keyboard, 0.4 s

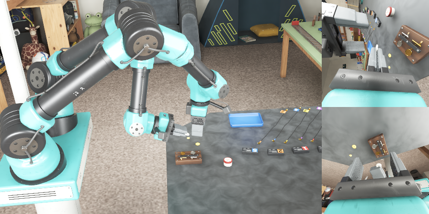R 87 753 1258, -8 100 -1, -20 -2 -98, 70. L 30 777 1276, 94 35 6, -35 94 -2, 2. Camera 891, -3 46 89, 100 7 0

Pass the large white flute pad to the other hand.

R> d9 f5 w2 i1 q6 L> a7 f21 w2 k1 j15 z2
